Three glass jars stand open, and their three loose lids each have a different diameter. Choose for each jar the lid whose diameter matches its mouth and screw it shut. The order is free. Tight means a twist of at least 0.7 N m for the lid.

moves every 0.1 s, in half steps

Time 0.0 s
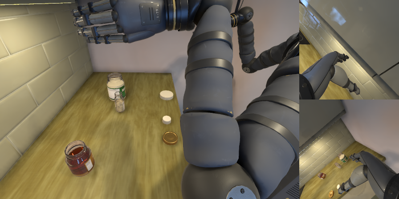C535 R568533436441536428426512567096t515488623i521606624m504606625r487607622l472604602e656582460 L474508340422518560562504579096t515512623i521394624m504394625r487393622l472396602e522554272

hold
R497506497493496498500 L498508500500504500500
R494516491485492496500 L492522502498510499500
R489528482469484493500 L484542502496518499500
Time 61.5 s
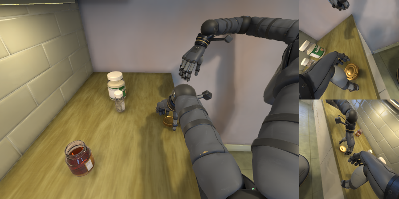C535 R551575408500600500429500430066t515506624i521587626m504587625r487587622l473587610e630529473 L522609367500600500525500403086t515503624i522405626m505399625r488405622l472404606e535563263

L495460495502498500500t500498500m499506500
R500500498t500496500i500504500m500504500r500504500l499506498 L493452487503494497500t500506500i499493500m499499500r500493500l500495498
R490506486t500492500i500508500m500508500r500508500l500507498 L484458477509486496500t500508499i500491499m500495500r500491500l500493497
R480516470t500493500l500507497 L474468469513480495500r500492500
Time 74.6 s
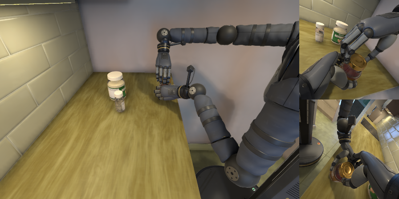C535 R521587421500600500499500400054t515513624i521582625m504581625r487575622l473577609e595537442 L522603421496552585600500505064t515492624i521413625m504413625r488414622l472416609e571609310

R500504500500506500500 Lt500481499i499510500m501505500
R499504502501534498500e531498542 Lt501471496i499516499m501508499r500503500
R499504502500564500500t499513498 Lt502464494i499519499m501509499r500504499
R501506504500582500500t499515498i500491499 Lt502464493i499520498m500510499l500501500
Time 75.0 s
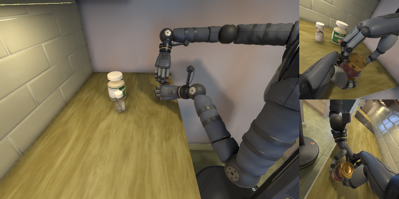C535 R521587421500600501483501401054t516513624i520583626m504581625r487575622l473577609e601537450 L522603421496552586600500505063t515492624i521414625m505413625r488414622l472416609e571609310

R503504503500590500500e569486574 Lt502465493r500505500
R500504500500592500500e557456558 Lt502466494i499519498r500505500
R500504500500584500500 Lt501469495i499518499m500509499
R500504500498572500500 Lt500472496i500515499m501508499r500504500
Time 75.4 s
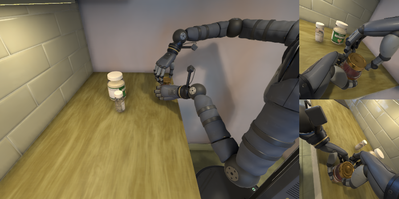C535 R522588422501600501423501436053t515513624i521582625m504581625r487575622l473577609e613529463 L522603421496552586600500505063t515491625i521414625m504413625r487415622l472417609e571609310

R500504500499566502500t500513499e512436507 Lt500475496i500513499m501507499r500503500
R500504500500566500500e504444499 Lt499478497i500512499m501506499
R500504500500566500500e497480497 Lt499479498
R500504498500566500500e495512497 Lt500479498i499511500m500505500
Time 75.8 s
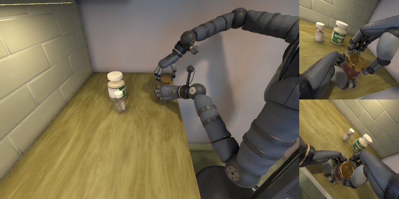C535 R522588421500600500403500474054t515513624i521582625m504580625r487575622l473577609e614520463 L522603421496552585600500505063t515492624i521414625m505413625r487415622l472417609e571608309

R500504500500570500500i499493500m501496500e491540496 Lr500502500
R500504502500586500500 Lt501477498i499512500r500503500
R498504500500604500500 Lt502473496i500514499m500507499
R498504499502612500500 Lt502470496i500516499m500508499
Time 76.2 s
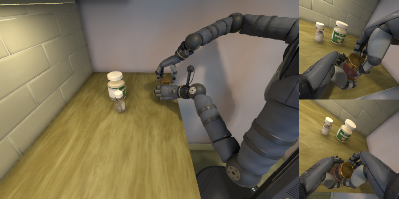C535 R522588421500600499409500541054t514512624i520582626m505580625r487575622l473577609e609525459 L522603421496552585600500505063t514492624i521414626m504413625r487414622l472417609e572608309

R498504499502612500500e434530430 Lt502469495i499517499m500509499r501504500
R498504499500612500500e439564424
R500504500500604498500t501510499i500496499m500497499
R500504500501568498500t501503500i500499500m500499500 Lt501471496m501508499
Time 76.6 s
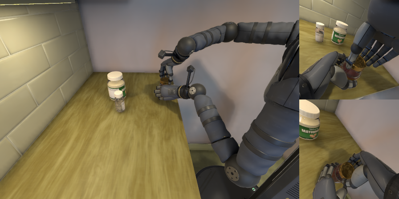C535 R522588421499600499465500594054t513512624i520582625m505581625r487575622l473577609e597534445 L522603421496552585600500505063t515492624i521414626m504413625r488415622l472417609e571609310

R500504498501528498500t501499500i500501500m500501500r500501500l500501500
R502504500500504498500t501498500i500502500m500502500r500503500l500503500 Lt501472496i500515499
R502504501500486498500t501497500i500503500m500504500r500504500l500504500 Lt500473496m500507499
R500502500500448498500t501495500i500504500m500505500r500506500l500506500 Lr500503500
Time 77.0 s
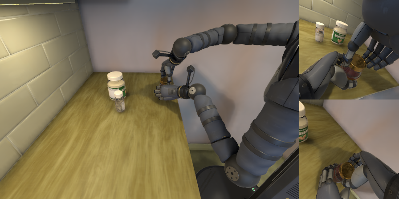C535 R522588421500600500473500596059t514510624i520584625m504583625r487577622l473579609e595535442 L522603421496552585600500505063t515492624i521414626m505413625r488415622l472417609e571609309

R500500500500414500500t501492500i500507500m500508500r500514500l500513499 Li499514499
R502500501500398500500t501494500e560488576
R502500501500396500500 Lt501474497
R502498500498396500500 Lt501475497i499513499
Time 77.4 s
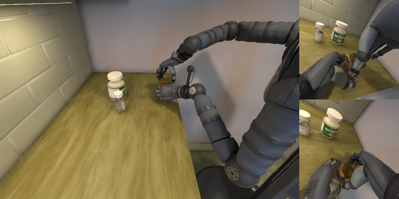C535 R522588421500600501418500558073t515503624i521591625m504591625r487591622l473591609e606533456 L522603421496552585600500505063t514492624i521414626m504413625r487415622l472417609e571609309

R502498500498396500500l500502499e555498550
R500500500500404500500e541486535
R500498502500414500500
R500498500498420500500
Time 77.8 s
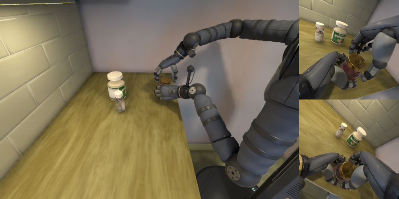C535 R522588421501600501400501491074t515502624i521591625m504591625r487591622l473590609e615532464 L522603421496552585600500505063t514492624i521414625m504414625r487415622l472417609e571608309

R498500500498422500500l499503499
R499500502498424500500
R498500500500422500500
R500500500500418500500
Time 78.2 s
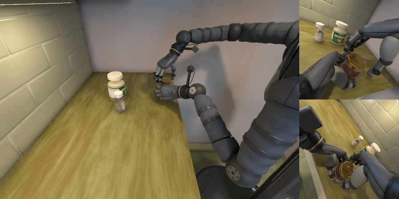C535 R522588422500600500421501439074t515502624i521591625m504591625r487591622l473591608e614537463 L522603421496552585600500505063t514492624i521414625m504414625r487415622l472417609e571608309

R500500498500412500500
R500500500500404500500
R500500498500412500500t500506500i500495500m500495500r500495500l500495501e435486433
R500500498500446500500
